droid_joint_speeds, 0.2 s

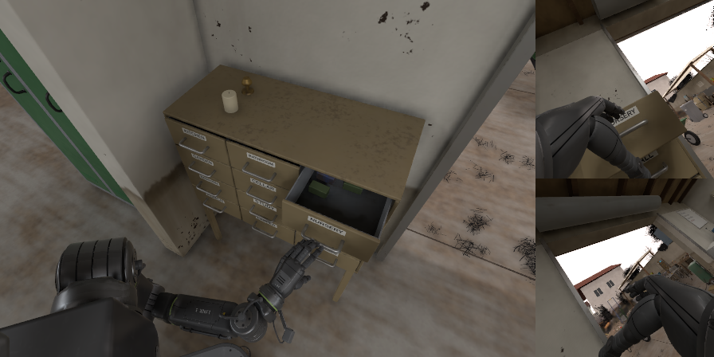R joints 39 16 -5 125 38 -50 81, 540 -107 530, 38 92 12, 86 -39 34, 81, tips 13 -10 103, 18 89 104, 3 90 105, -11 90 102, -24 88 86. L joints -15 12 -25 125 -85 -57 85, 455 206 174, 81 34 -47, -36 -35 -86, 81, tips 13 10 103, 18 -89 104, 3 -90 105, -11 -90 102, -24 -88 86. Torso joints 665. Camera 300 -23 840, 14 61 -78, 96 -28 -4

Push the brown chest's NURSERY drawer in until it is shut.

[0.00, 0.00, 0.00, 0.00, 0.00, 0.00, 0.00, 0.00, 0.000, 0.000, 0.000, 0.000, 0.000, 0.000, 0.000, 0.000, 0.000, 0.000, 0.000, 0.000, 0.000, 0.000, 0.000, 0.20, 0.10, 0.25, -0.14, 0.31, 0.15, -0.02, 0.00, 0.000, 0.000, 0.000, 0.000, 0.000, 0.000, 0.000, 0.000, 0.000, 0.000, 0.000, 0.000, 0.000, 0.000, 0.000, 0.000]
